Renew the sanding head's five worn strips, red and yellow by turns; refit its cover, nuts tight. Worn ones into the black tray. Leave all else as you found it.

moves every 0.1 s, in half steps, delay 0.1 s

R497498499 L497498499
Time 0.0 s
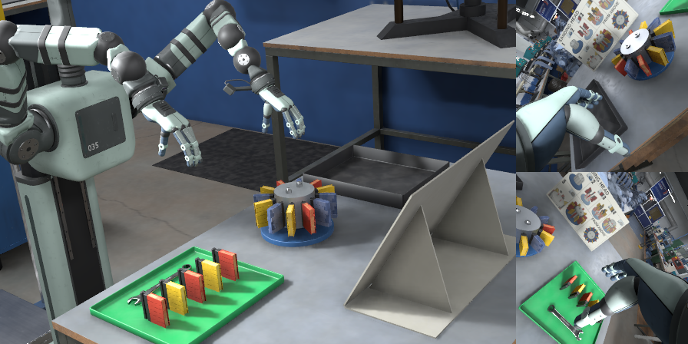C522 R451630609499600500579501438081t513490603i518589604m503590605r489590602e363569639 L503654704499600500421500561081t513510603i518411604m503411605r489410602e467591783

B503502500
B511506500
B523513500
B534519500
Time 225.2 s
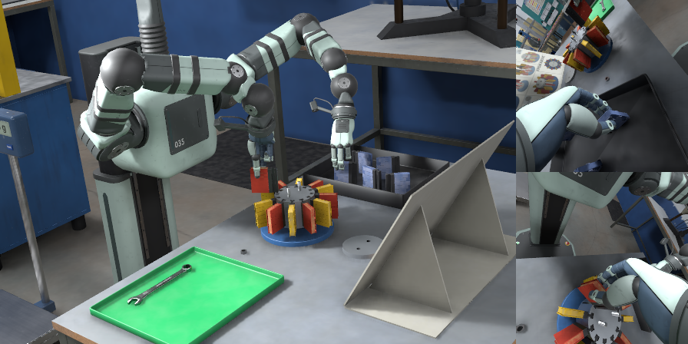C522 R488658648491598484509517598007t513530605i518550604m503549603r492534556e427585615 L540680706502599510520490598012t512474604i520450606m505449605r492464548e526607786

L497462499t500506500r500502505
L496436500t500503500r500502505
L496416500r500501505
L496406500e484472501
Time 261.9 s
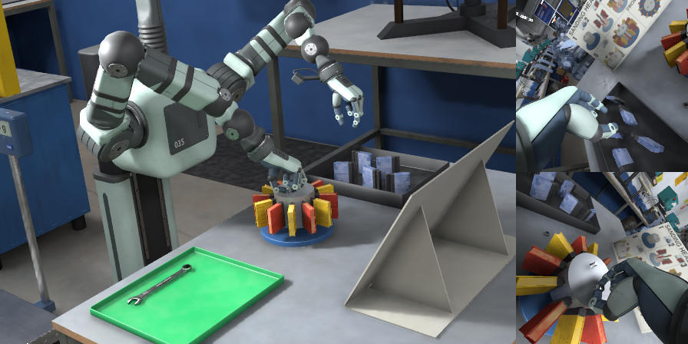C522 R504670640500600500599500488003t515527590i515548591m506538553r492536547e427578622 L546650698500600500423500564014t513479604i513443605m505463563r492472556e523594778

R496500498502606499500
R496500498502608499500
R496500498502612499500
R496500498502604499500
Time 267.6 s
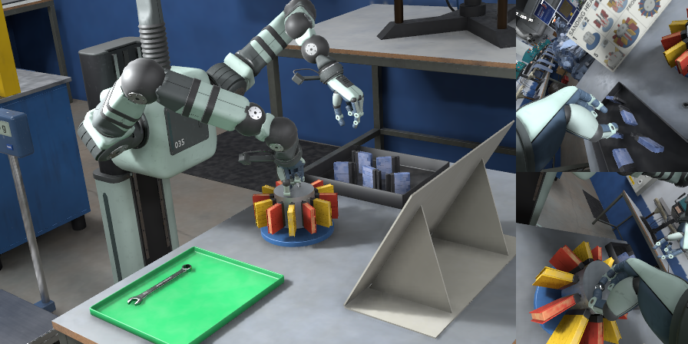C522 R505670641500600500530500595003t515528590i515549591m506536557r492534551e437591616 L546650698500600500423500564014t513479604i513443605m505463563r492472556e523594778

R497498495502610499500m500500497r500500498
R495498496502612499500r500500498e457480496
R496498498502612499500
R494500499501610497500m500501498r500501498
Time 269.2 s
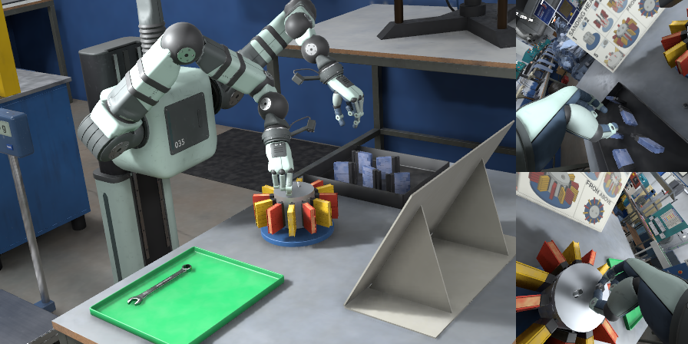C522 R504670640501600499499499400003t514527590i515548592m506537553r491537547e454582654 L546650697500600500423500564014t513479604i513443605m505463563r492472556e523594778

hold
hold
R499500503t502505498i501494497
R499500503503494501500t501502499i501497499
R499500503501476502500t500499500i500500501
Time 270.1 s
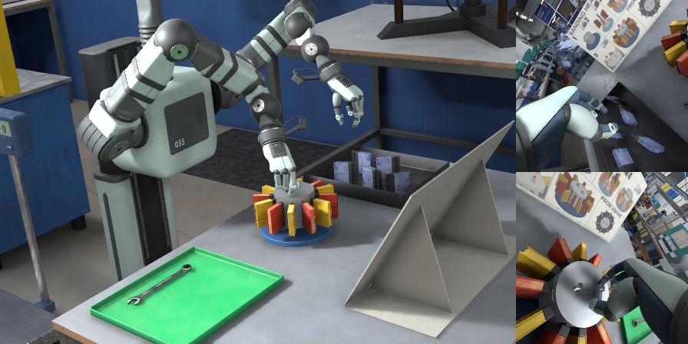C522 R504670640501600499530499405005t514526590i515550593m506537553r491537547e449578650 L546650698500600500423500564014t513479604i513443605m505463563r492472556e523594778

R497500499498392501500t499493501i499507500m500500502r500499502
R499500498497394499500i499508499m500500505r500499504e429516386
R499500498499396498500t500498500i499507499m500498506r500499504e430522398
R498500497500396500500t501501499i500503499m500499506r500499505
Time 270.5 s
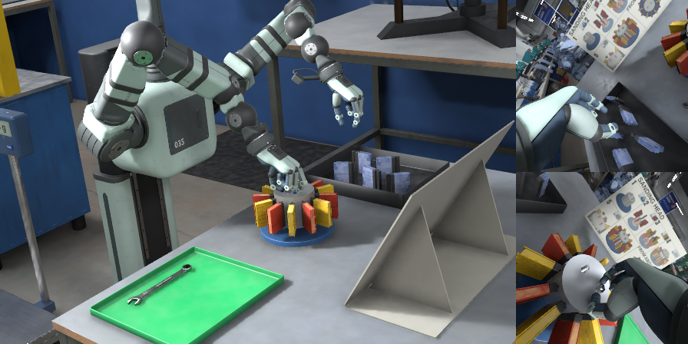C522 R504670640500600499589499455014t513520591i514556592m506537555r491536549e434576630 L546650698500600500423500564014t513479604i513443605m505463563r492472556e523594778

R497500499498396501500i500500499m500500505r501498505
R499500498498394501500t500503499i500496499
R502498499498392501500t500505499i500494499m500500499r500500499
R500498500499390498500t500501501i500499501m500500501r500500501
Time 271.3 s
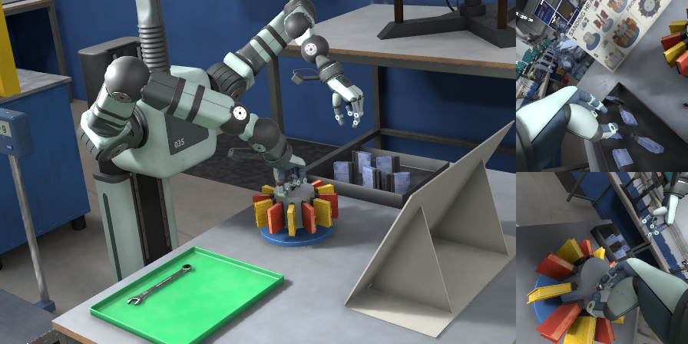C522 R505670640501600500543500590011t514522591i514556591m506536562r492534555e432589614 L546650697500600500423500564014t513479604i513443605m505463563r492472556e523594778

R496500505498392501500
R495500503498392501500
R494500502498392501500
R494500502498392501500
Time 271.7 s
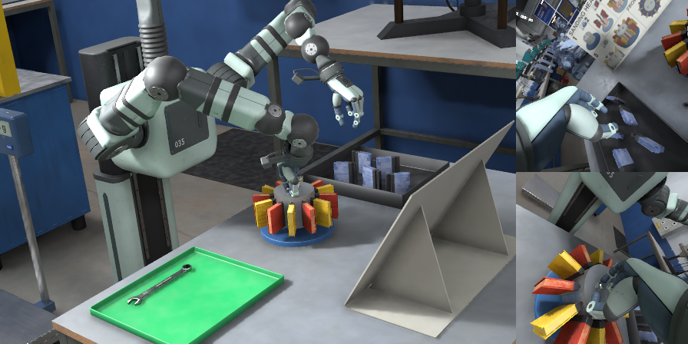C522 R505670641501600500464500593012t514522591i514556591m506536562r492534555e449593625 L546650698500600500423500564014t513479604i513443605m505463563r492472556e523594778

R494500502497394502500
R496500500498416501500
R496498500498444501500
R494498499499472498500
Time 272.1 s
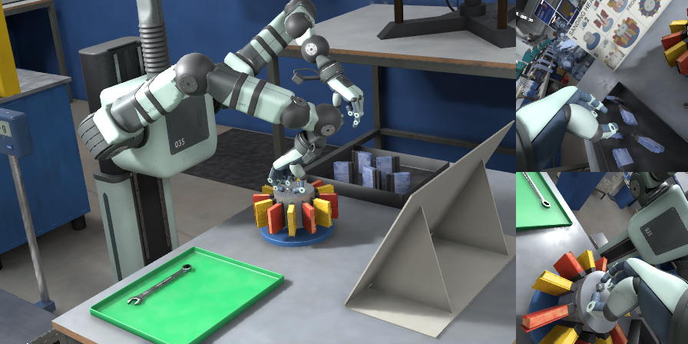C522 R505670641500600500410500544012t514522591i514557591m506536562r492534555e460596640 L546650698500600500423500564014t513479604i513443605m505463563r492472556e523594778

R496500498499490498500
R497500499
hold
R498500501500502500500t500501500i500499500
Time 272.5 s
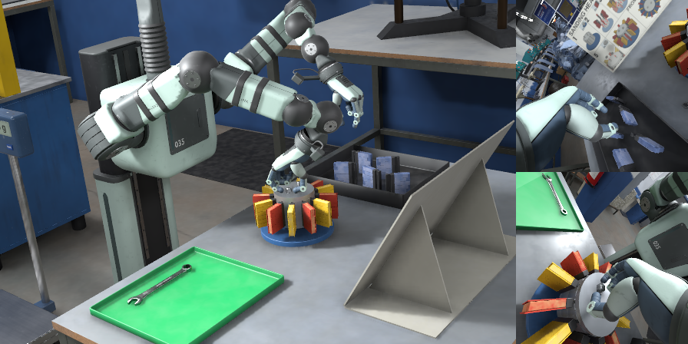C522 R504670641501600500405501532012t514522591i514557591m506536562r492534555e462595643 L546650698500600500423500564014t513479604i513443605m505463563r492472556e523594778

Rt501505500i501496500
Ri501495500
R497500499500502500500i500495500
R497500499500504500500t500502500i500495500
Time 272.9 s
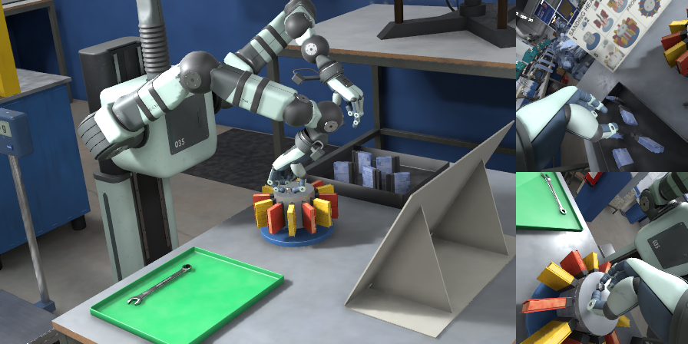C522 R505670641501600500405501532007t515526591i515553591m506536562r492534555e462596643 L546650698500600500423500564014t513479604i513443605m505463563r492472556e523594778

R497498499500508500500i500498501
R497498499502512499500t500502500i500501500
R497500499502528499500t500498499i500499499
R497500499500550500500t500501498i501496498m500500499r500500499
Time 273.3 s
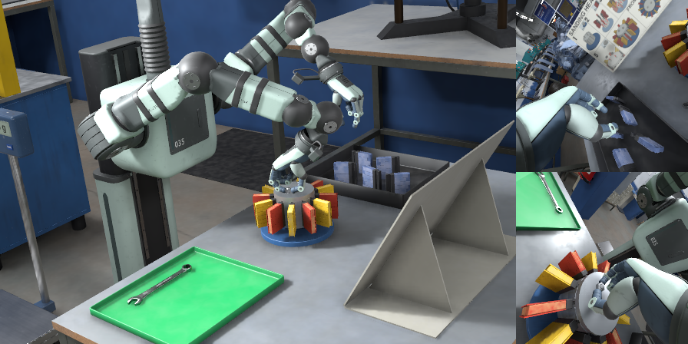C522 R504670641501600500407501538004t515527591i515551592m506536562r492534555e461596642 L546650698500600500423500564014t513479604i513443605m505463563r492472556e523594778

R499500498502576499500t500503497i501493497m500500497r500500497
R499500498502596499500i501494498
R501498497502606499500t501504499m500500497
R501498497502610499500t501504499i501495498m500500497r500500498
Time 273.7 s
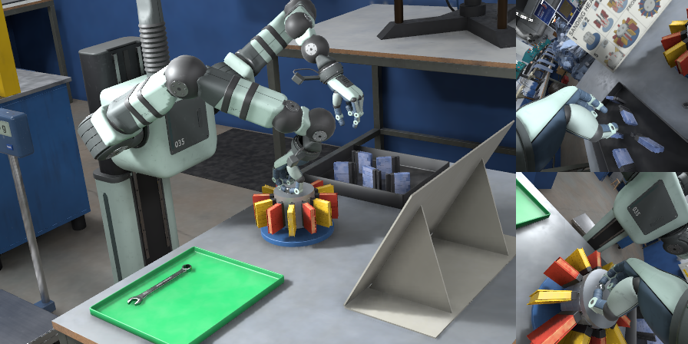C522 R505670641501600500439501579003t514527589i515549591m506537560r492534553e454594630 L546650698500600500423500564014t513479604i513443605m505463563r492472556e523594778

R500498496502612499500r500500498e419486429
R500498496502612499500m500500497r500500498
R498498497502610499500r500500498
R498498497502610499500m500500497r500500498
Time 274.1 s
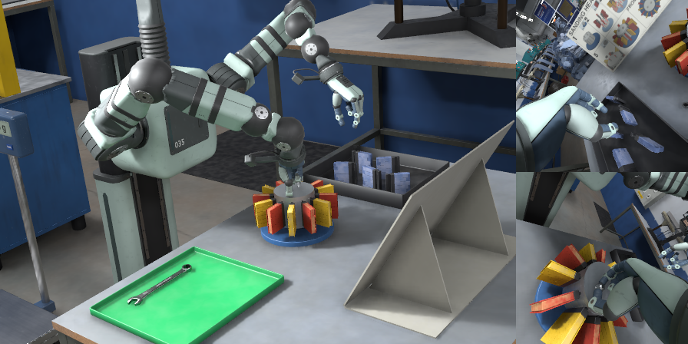C522 R505670641500600500517500599003t515528590i516549591m506537557r492534551e438591616 L546650698500600500423500564014t513479604i513443605m505463563r492472556e523594778

R496498498501610497500r500500498
R496498498501610497500r500501498
R496498498502610499500m500501499
R496500498502610499500e503468531
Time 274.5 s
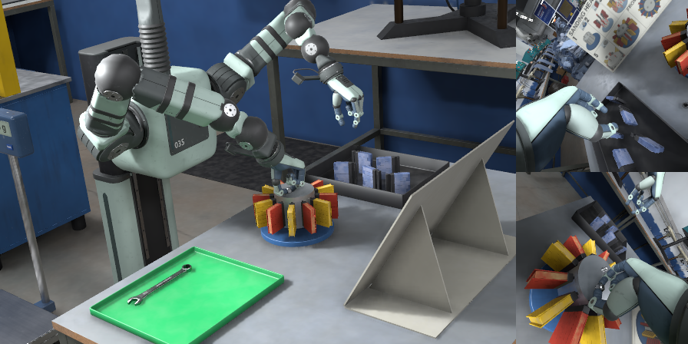C522 R505670640500600499584500555003t515528590i515549591m506537554r492534548e424586612 L546650698500600500423500564014t513479604i513443605m505463563r492472556e523594778

R496500500502608499500m500501499r500501499
R496500500502606499500e551462572
R496498500502606499500r500501499
R497498502502606499500
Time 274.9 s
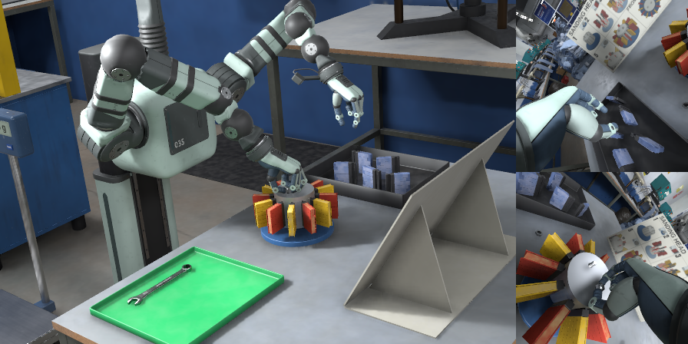C522 R504670640500600500598500478003t515528590i516549591m506538553r492535547e429578623 L546650698500600500423500564014t513479604i513443605m505463563r492472556e523594778

R497498502500606500500
R498498501502608499500t500506498i501493498e576514596
R499500503502602499500
R498500504502590499500
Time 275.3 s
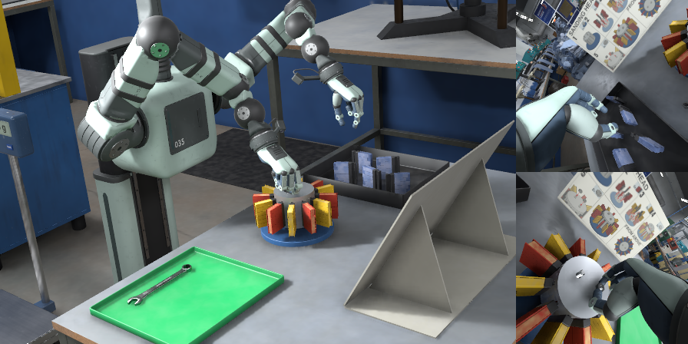C522 R504670640500600500553500415003t514527590i515549591m506538553r492536547e444576645 L546650698500600500423500564014t513479604i513443605m505463563r492472556e523594778

R498500504502570499500
R498500504502550499500e535530521
R498500504501530502500
R498500504501514502500
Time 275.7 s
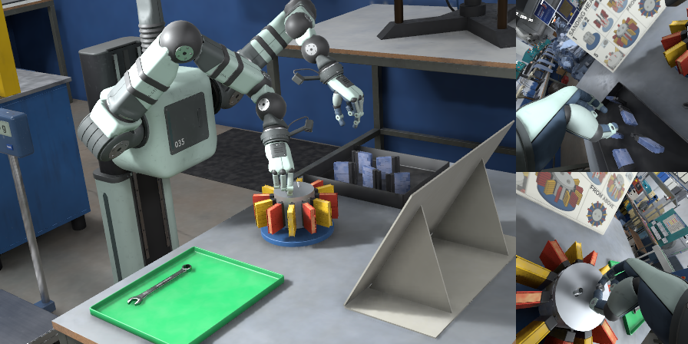C522 R504670640502600499502499400003t513528590i515549592m506538553r492536547e454581654 L546650698500600500423500564014t513479604i513443605m505463563r492472556e523594778

hold
hold
R499500503503498501500t502504498i501495497
R499500503503494501500t500501499i500498499
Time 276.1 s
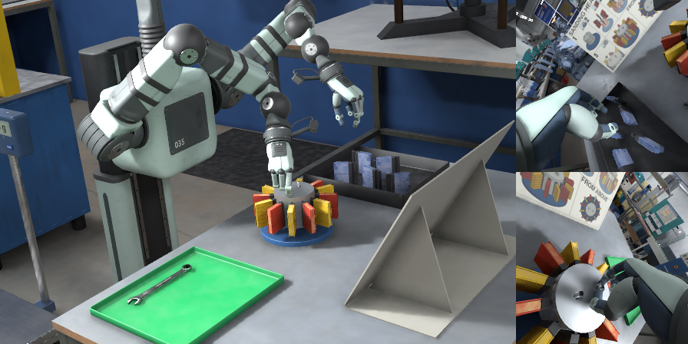C522 R504670640501600499496499400003t514528590i515549592m506538553r492536547e455583655 L546650698500600500423500564014t513479604i513443605m505463563r492472556e523594778

R498500501501476502500t500499500i500499500
R498500501500452500500i500501500
R499502498500422500500t500499500
R499502498501402502500t500499500i500501500e444474427
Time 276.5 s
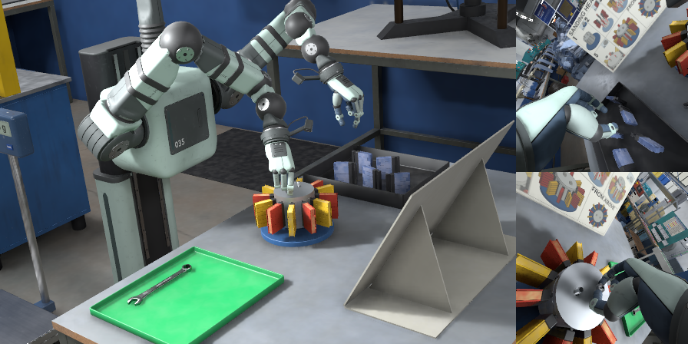C522 R504670640501600499514499401005t513527590i515550593m506538553r492536547e452580652 L546650698500600500423500564014t513479604i513443605m505463563r492472556e523594778

R496500498501392502500t500496501i500503500
R496502498500392500500t500493500i499508500m500499503r500499503
R496502498499394498500i499508500m500499506r500499504
R499502498497396499500i499507500m500498506r500500505e429522400
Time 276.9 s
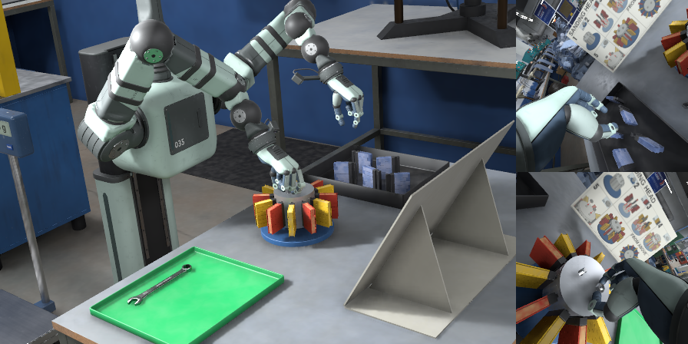C522 R504670640500600500579500438010t513523591i515553592m506538553r492536547e438576635 L546650698500600500423500564014t513479604i513443605m505463563r492472556e523594778

R499500498498396501500t501499500i499504500m500500505r500499505
R499500498498396501500t501501500i500501500m499500504r500499505
R501500497500394500500t500503499i500497499r500499503
R502500499500392500500t500505499i501494499m500500499r500500499
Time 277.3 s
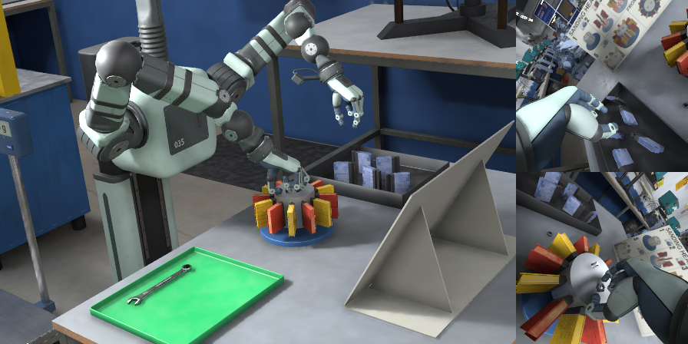C522 R504670640500600499599500511016t514520590i514560591m505536561r492534554e424582616 L546650698500600500423500564014t513479604i513443605m505463563r492472556e523594778

R500500500497390499500t500506498i501493498m500500497
R499498503497390499500r500500498
R499500503498390501500t500498501i499503501m500500503r500500502
R499500503498390501500i499504502m500500503
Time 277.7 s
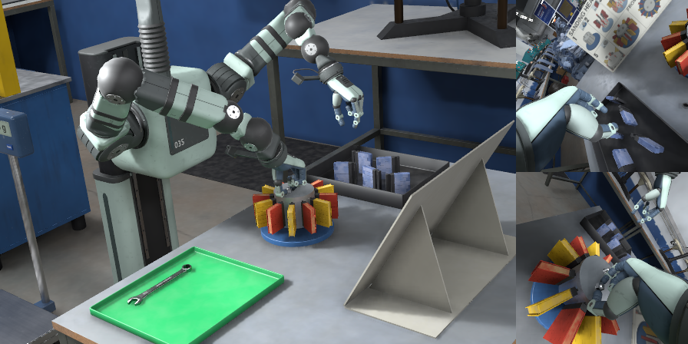C522 R505670640501600499561500579006t514526589i515553589m505536559r492534553e428589612 L546650697500600500423500564014t513479604i513443605m505463563r492472556e523594778

R498500501498392501500m500500502
R497498502498392501500m500500501
R495500503498392501500i500501501
R493500504498390501500
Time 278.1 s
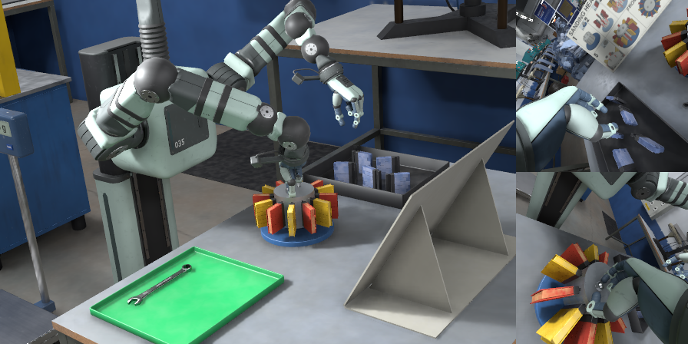C522 R505670640501600500484501599011t514522590i514556591m505536562r492534555e445592621 L546650698500600500423500564014t513479604i513443605m505463563r492472556e523594778

R492500503498390501500
R494502502498394501500
R496502500498416501500
R496502500498446501500
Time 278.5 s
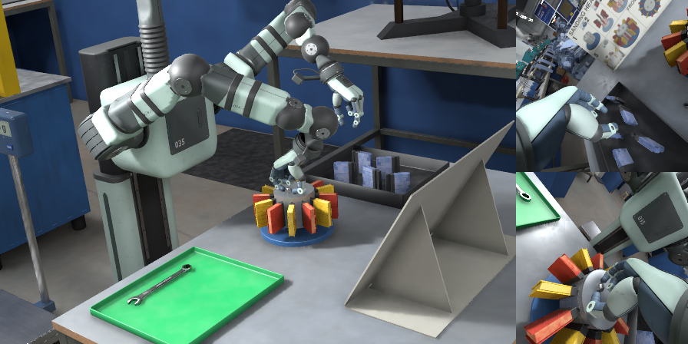C522 R505670641501600500417501556011t514522590i514557591m505536562r492534555e459595637 L546650698500600500423500564014t513479604i513443605m505463563r492472556e523594778

R494500499498472501500
hold
hold
Ri499501501
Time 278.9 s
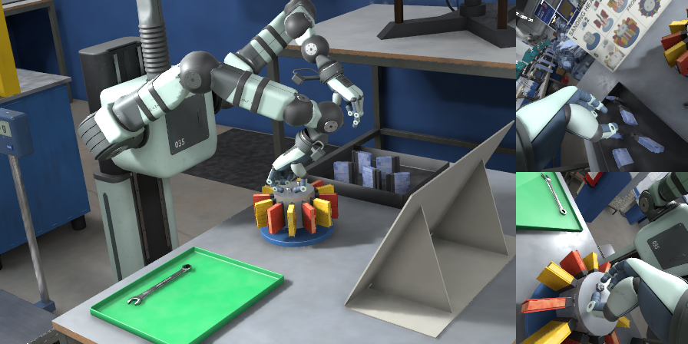C522 R504670641500600500405500532011t514522590i514557591m505536562r492534555e462596644 L546650698500600500423500564014t513479604i513443605m505463563r492472556e523594778

Rt500501500i499500500
R497502499t500504500i500496500
Ri500495500
R496500498501502497500t500504500
R496500498501504497500i500496500
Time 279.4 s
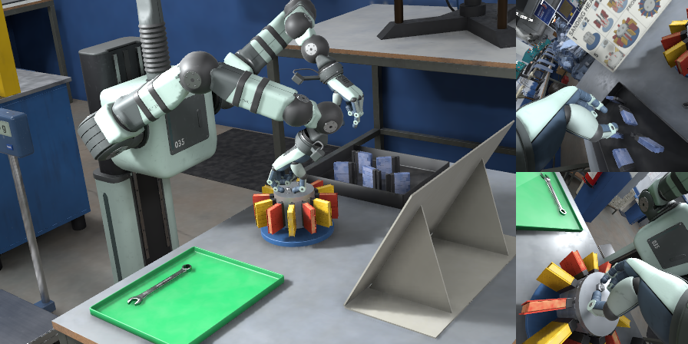C522 R504670641500600500405500533007t514525590i515554591m505536562r492534555e462596644 L546650698500600500423500564014t513479604i513443605m505463563r492472556e523594778

R497500499500508500500i500496500
R498500501500512500500t500502500i500496500
R499500498500528500500t500498500i500499500
R499500498502550499500t501501499i501498499m500501499r500500499
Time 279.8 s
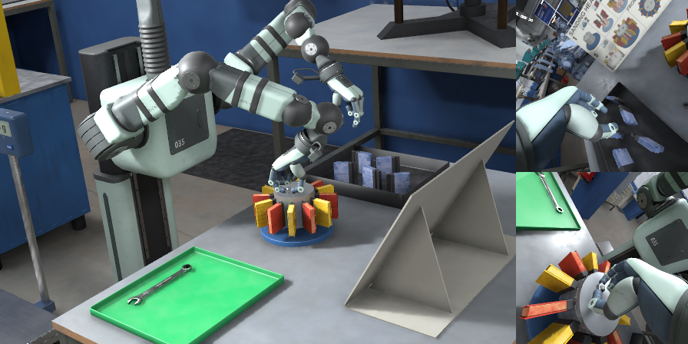C522 R504670641501600500407501538003t514527590i515550591m505536562r492534555e461595642 L546650698500600500423500564014t513479604i513443605m505463563r492472556e523594778

R499502498502576499500t501504498i501496498m500500497r500500497
R502500499502596499500t501504498
R502500499502606499500i500496498m500500497r500500498
R501500497502610499500i500495498m500500497r500500498
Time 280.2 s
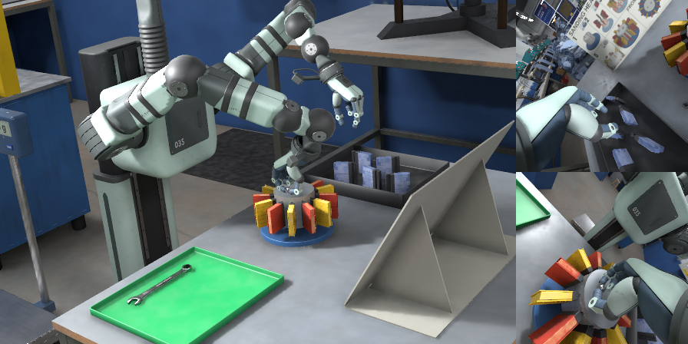C522 R504670641500600500439501579003t515528590i516550591m505536560r492534553e454594631 L546650698500600500423500564014t513479604i513443605m505463563r492472556e523594778

R501500497502612499500r500500498e419488426
R501498497502612499500i501496499m500500497r500500498
R500498496502610499500r500500498
R500498496501610497500m500500497r500500498
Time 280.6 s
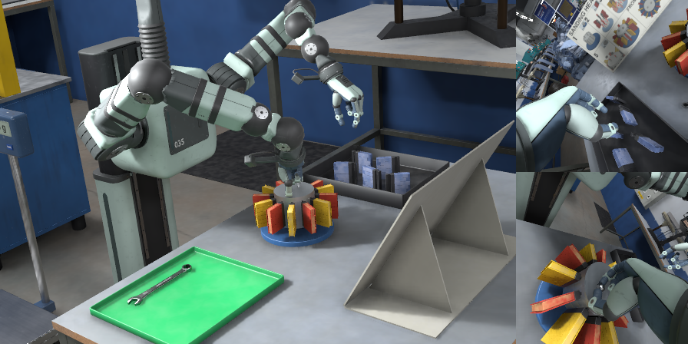C522 R505671641500600500516500599003t515527590i515549590m505536557r492534551e438591616 L546650698500600500423500564014t513479604i513443605m505463563r492472556e523594778

R498500497501612497500r500501498
R497500495502612499500t500505498i501494498m500501498
R497500495502610499500r500501499
R496500498502610499500i500494498m500501499r500501499
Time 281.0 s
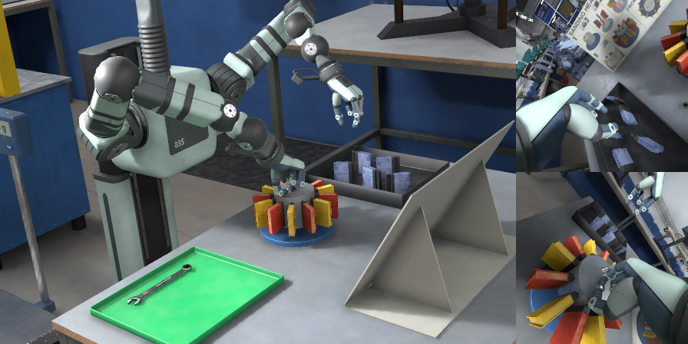C522 R505671640500600500584500555003t515528590i516549591m505537554r492535548e424587611 L546650698500600500423500564014t513479604i513443605m505463563r492472556e523594778

R496500498502608499500e530460554
R496500498502606499500t500505498e551466569
R496500498502606499500
R494500499502606499500
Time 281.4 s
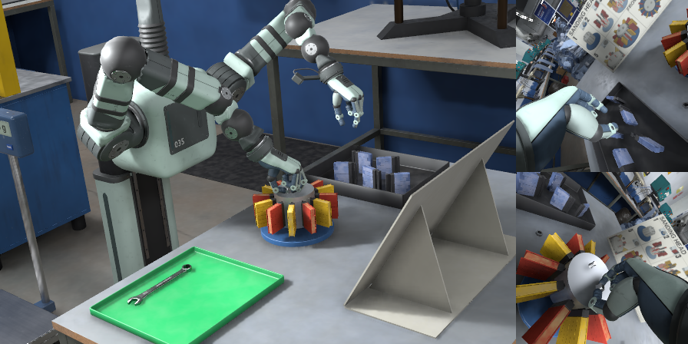C522 R504670640500600500598500478003t515528590i515548591m505538553r492536547e429579622 L546650698500600500423500564014t513479604i513443605m505463563r492472556e523594778

R496500500502608499500e580494606
R497500499502610499500
R497500499502602499500
R497500502500588500500
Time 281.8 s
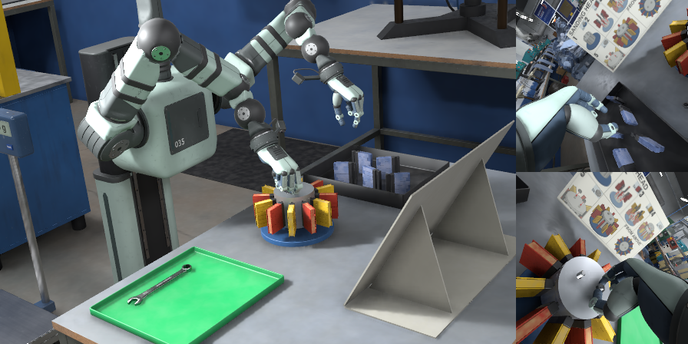C522 R504670640501600500553500415003t514527590i515548591m505538553r492536547e445577644 L546650698500600500423500564014t513479604i513443605m505463563r492472556e523594778

R497500502500570500500
R497500502502550499500
R497500502502530499500
hold
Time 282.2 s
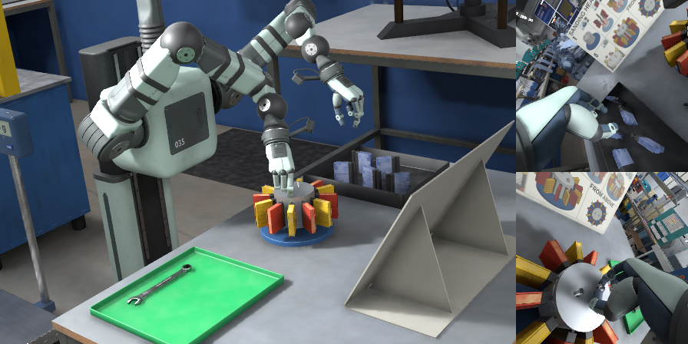C522 R504670640501600499502499400003t514527590i515548591m505538553r492536547e454582654 L546650698500600500423500564014t513479604i513443605m505463563r492472556e523594778

hold
hold
Rt501503499i501498499
R498500501500494500500t500499500i500499500
R498500501500476500500i500501500
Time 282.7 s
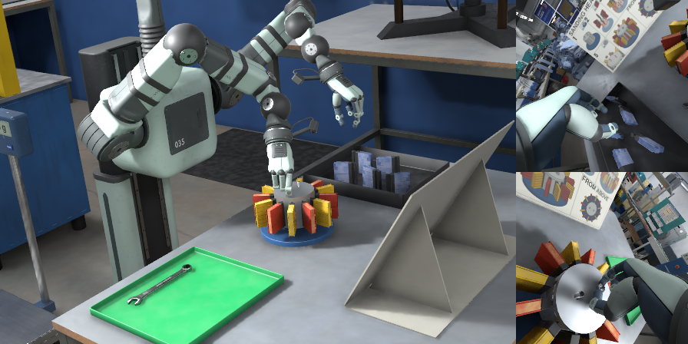C522 R504670640501600499496500400003t514527590i515549591m505538553r492536547e455582655 L546650698500600500423500564014t513479604i513443605m505463563r492472556e523594778

R498500501500452500500t500499500
R497500499498424501500t500499500i500501500
R498500497498402501500t500498500i500501500e445474428
R498500497500392500500t499494500i499505500m500500501r500500501
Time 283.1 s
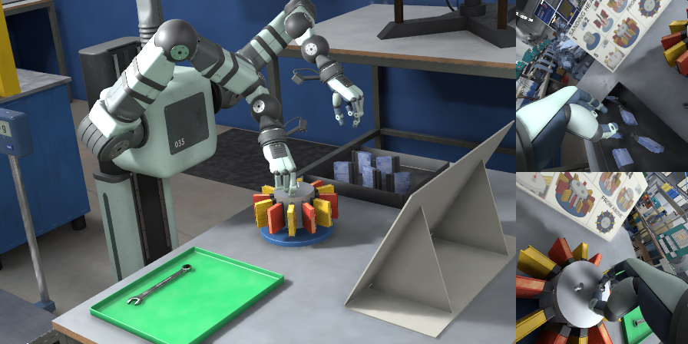C522 R504670640501600499530499404005t514526590i515550591m505538553r492536547e449578650 L546650698500600500423500564014t513479604i513443605m505463563r492472556e523594778

R498500497500392500500t500495502i499507500m500499505r500499504
R496500498497394499500t500496501i499507501m500500505r500499504
R496502498497394499500i499505501m500500505r500499505e428518406
R498502497498396501500t500498500i500500501m500500505r500499504
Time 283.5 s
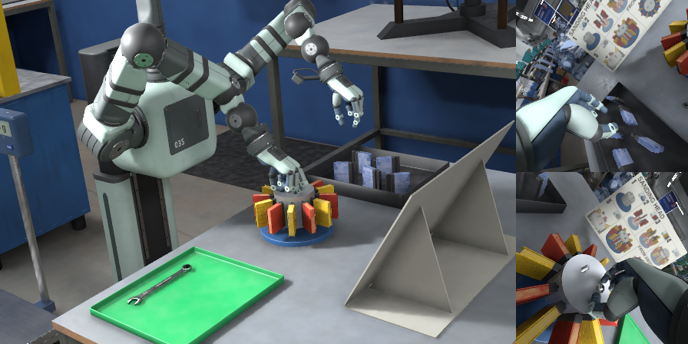C522 R504670640500600500589499455013t514521590i514557591m505537557r492535550e434577629 L546650698500600500423500564014t513479604i513443605m505463563r492472556e523594778

R499502498498396501500t501500500m500499504r500499504
R501502497500394500500t500504499i500497499r500499501
R499502498500392500500t501507498i501495498m500500498r500500498
R500502500498390501500t500507498i501495498m500500497
